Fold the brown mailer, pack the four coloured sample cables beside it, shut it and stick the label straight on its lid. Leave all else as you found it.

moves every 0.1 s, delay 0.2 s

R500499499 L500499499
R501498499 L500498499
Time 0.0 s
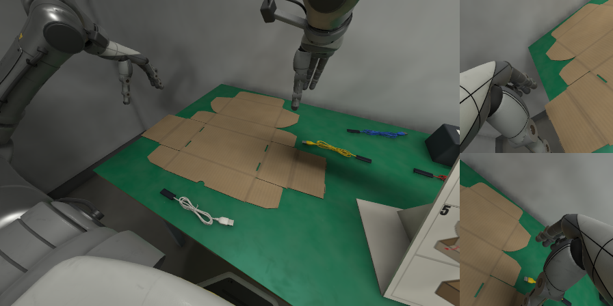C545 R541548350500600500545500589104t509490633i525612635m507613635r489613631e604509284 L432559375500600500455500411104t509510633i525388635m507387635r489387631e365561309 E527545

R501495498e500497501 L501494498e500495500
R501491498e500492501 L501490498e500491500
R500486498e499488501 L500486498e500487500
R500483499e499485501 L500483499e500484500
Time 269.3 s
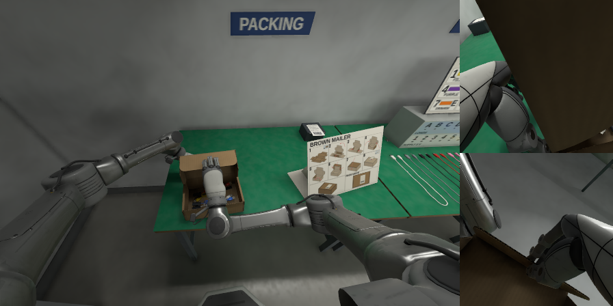C545 R477625358484527595496404526001t517543633i526560636m506561635r488560631e573625307 L461669373510594467404500471086t510500634i525398636m506398636r488398631e401591309 E492545

Rt501514495
Rt501515495
Rt501515494m499491496
Rt502515494
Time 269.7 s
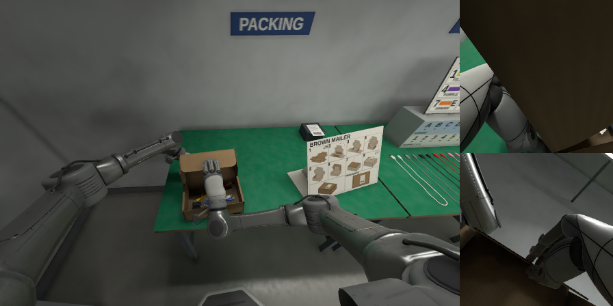C545 R477628360483516597498401516004t517543634i526562637m507564636r488561632e571625307 L461669373510594467404500471086t510500634i525398636m506398636r488398631e401591309 E492545

Rt502515494 Lt500501501
Rt502515494m500490497
R500505501t502515494
Rt502515494
Rt502515494i497485494m500491497 Lt500495500i500503500m500502500
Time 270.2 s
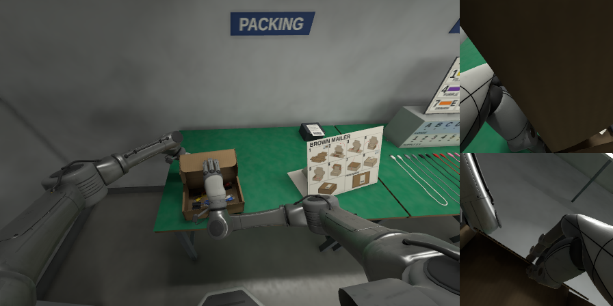C545 R477628360483517597498401516004t517543633i526562637m507564636r488561632e571625307 L461669373510594467404500471086t510500634i525398636m506398636r488398631e401591310 E492545

Rt502515494 Lt500488501i500506501m500504500
Rt502515494 Lt500483500i500509501m500505500
Rt502515494 Lt500488500m500503500
Rt502515494 Lt499498500i500501500m500500499
Rt501510497i498489497m499493498r500498499 Lt498505500i500497500m500498500
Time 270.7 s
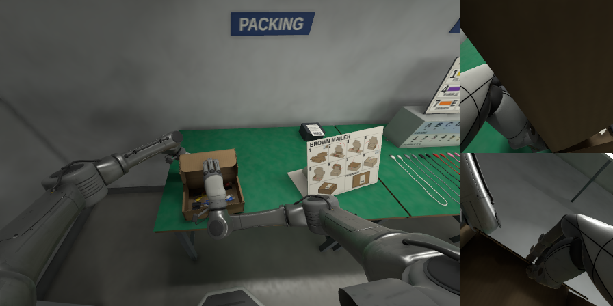C545 R477628360483516597498401516004t517543633i526562637m507564636r488561632e571625307 L461669373510594467404500471068t512488635i525405636m506402636r488398631e401591310 E492545

Rt500503499i499497499m500498499r500499500 Lt498507499i500496499m500497500
Rt500499500i500500499m500501500r500501500 Lt498507499i500496499
Ri500500499 Lt499506499i500497499
Ri500499500r500500499 Lt499505500m500499500
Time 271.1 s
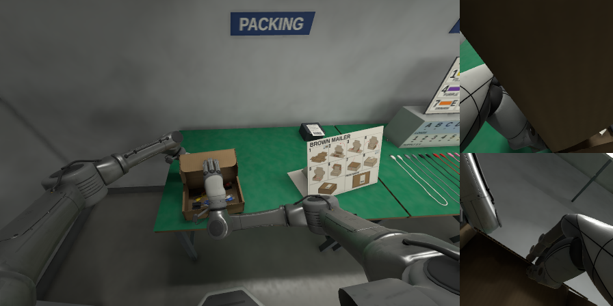C545 R477629360483517597498401517006t517542634i526564637m507565637r488562633e571625307 L461669373510594467404500471073t512491635i524403636m506400635r488398631e401591309 E492545

Rt500500499i500499500m500500499r500500499 Lt499506499i500497500m500498500
Rt500497499i499501499m500502499r500502499
Rt499492500i499508499m500505499r500509500
Rt498488501i499511498m500509499r501510499
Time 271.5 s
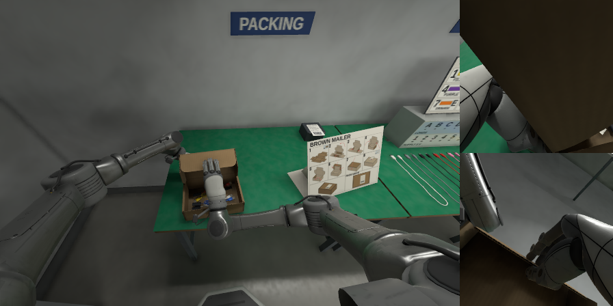C545 R477629360483519597497402518010t517541633i526566637m507567636r488564632e571626307 L461669373510594467404500471083t511498634i524399635m506399635r488398631e401591309 E492545

Rt498487501i499511497m500511499r501508498
Rt498488501i498510497m499513499r501510498
Rt498488500i499508499m499514498r501513499
Rt499493500i500503501m500508499r501513499
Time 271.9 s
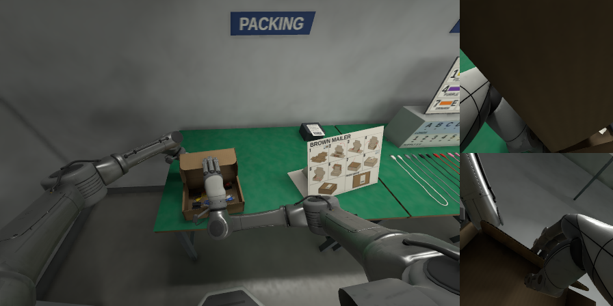C545 R477630360483519597497402519035t515528634i525579634m507579635r489576631e571626306 L461669373510594467404500471085t510499633i525398635m506398635r488398631e401591309 E492545

Rm500499501r500509499
Rt500499500i501497501m500494501r499500501 Lt500501501
Ri501496501m500495501r499495502
R501499497i501495501m500496500r500493501
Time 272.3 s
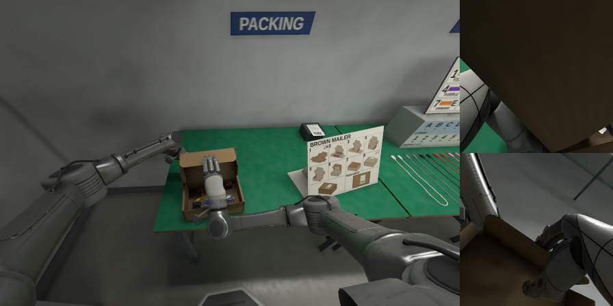C545 R477630360483519597497402519052t513519634i524586635m506587635r489591630e571626306 L461669373510594467404500471085t510499634i524398635m506398635r488398631e401591309 E492545

R502496489496500499500m500496500 Lt500501500
R504493480493500498500i500496500r500498500e507502496
R505492476492500498500e508503495 Lt500500499
R504492475492500499500i499498499e506505493
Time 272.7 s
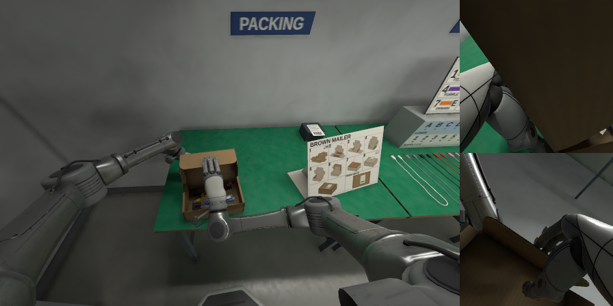C545 R478629357483523596496403523048t513519634i526583636m506583635r489584631e572626306 L461669373510594467404500471086t510500634i524398635m506398635r488398631e401591309 E492545

R504492476491500499500e505506491
R504488478490500498500m500501500e504504493
R503473483485501497500e500501498
R502465490483501497500e494500502
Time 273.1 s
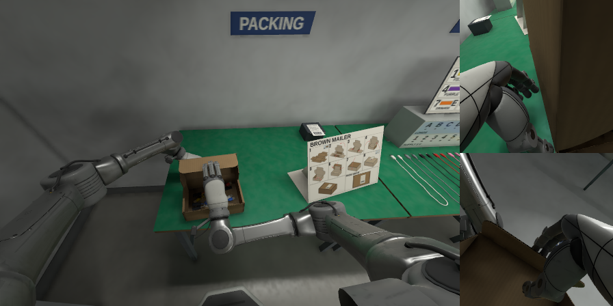C545 R479626347484536592494407535047t513519634i525581635m506582635r489584631e575628303 L461669373510594467404500470086t510500634i524398635m506398635r488398631e401591309 E492545

R500478495490500498500i500501500
R500493498i500502500
hold
hold
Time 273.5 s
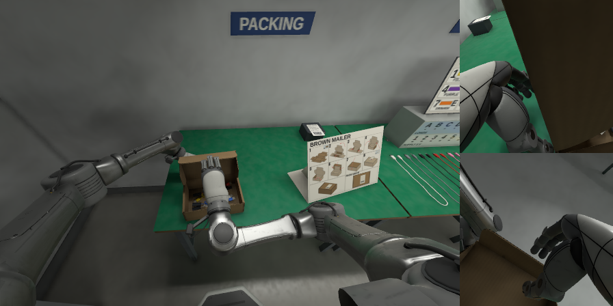C545 R480617343486553584490415552047t513519634i525581635m506583635r489584631e574628302 L461669373510594467404500470086t510500633i524398635m506398635r488398631e401591309 E492545

R501499499500500500500
R501497499499500500500 L501499498
R501492499497500500500 L502499499
R501477497488500499500
R500463498480500497500e474495512
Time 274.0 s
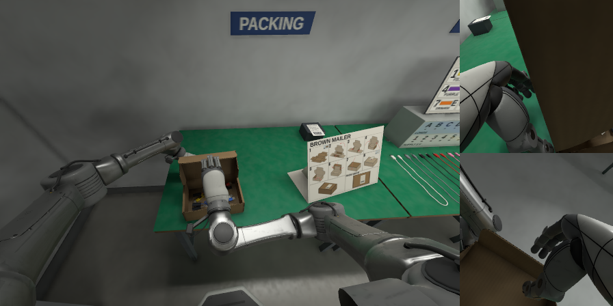C545 R480616343486553584491415552048t513519634i525583635m506583635r489584631e574628302 L462669373510594467404500470086t510500633i524398635m506398635r488398631e401591309 E492545

R494462511476500495500e463489520
R487470526476500495500e458484524 L500499498
R483478537476500496500e460480525
R483484541477500496500e464477523
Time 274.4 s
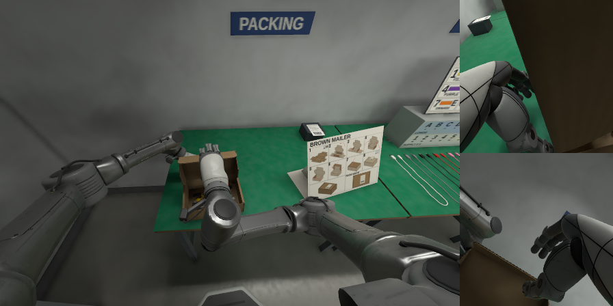C545 R479605345488573568488431572048t513519634i525583635m506583635r489584631e564626307 L462669373510594467404500470086t510500633i524398635m506398635r488398631e401591309 E492545

R488495538481500496500e475481517
R492505533485500497500e488485512
R495511531487501498500e500482516
R496511529489501499500e503481516
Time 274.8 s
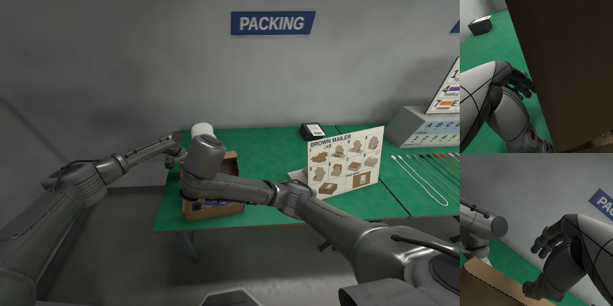C545 R473600359493592539484460590048t513519634i525583635m506583635r489584631e550618315 L462669373510594467404500470086t510500633i524398635m506398635r488398631e402591309 E492545

R499507519493500500500e503489509
hold
hold
hold
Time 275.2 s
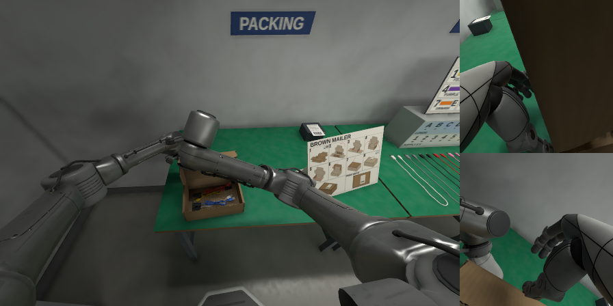C545 R471605370496597523483476596048t513519634i525583635m506583635r489584631e549612321 L462669373510594467404500470086t510500633i524398635m506398635r488398631e401591309 E492545

R501500499
hold
R501500501 L502498499
R502500501
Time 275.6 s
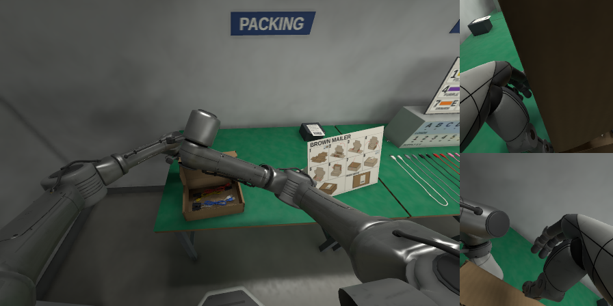C545 R471605371495597524483476596048t513519634i525583635m506583635r489584631e550612321 L462669373510594467404500470086t510500633i524398635m506398635r488398631e401591309 E492545

hold
hold
hold
R500513502
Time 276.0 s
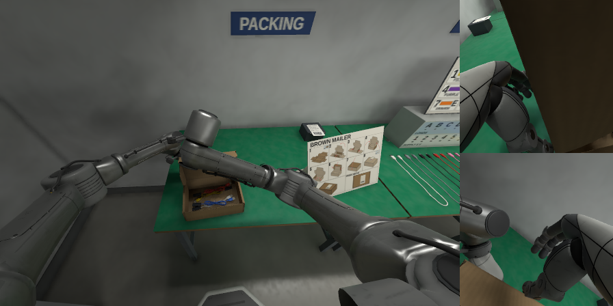C545 R471606371495597524483476596048t513519634i525583635m506583635r489584631e550612321 L462669373510594467404500470086t510500633i524398635m506398635r488398631e401591309 E492545

R500527505500501500500
R502530501
R503525494
R505518482500500500500e508512491
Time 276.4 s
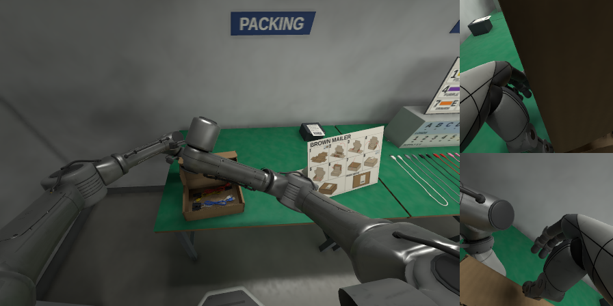C545 R471613373496597524484476596048t513519634i525583635m506583635r489584631e551614319 L462669373510594467404500470086t510500633i524398635m506398635r488398631e401591309 E492545

R506512472499500499500e506512490
R506513469496500499500t499497500e502512489
R505516471492500499500t499495500e500512488 L501499499
R505519473490500498500t499495501e498511488
